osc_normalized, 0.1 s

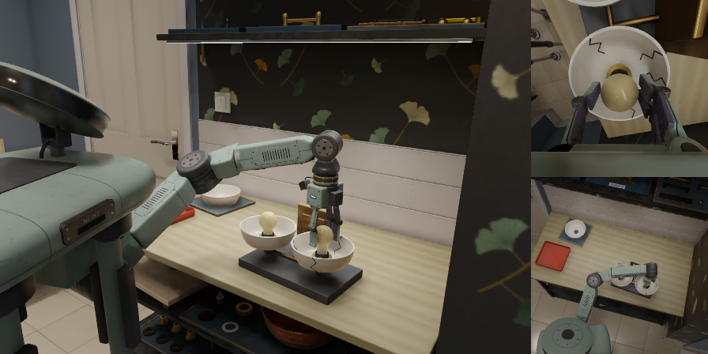R 508 -485 993, 0 -1 -100, 82 -57 1, 61. Base. Camera -504 -594 1455, 93 24 -29, 26 -97 1

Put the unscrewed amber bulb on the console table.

[0.001, -0.001, -0.004, 0.007, -0.003, -0.316, -0.02, 0.000, 0.000, 0.000]
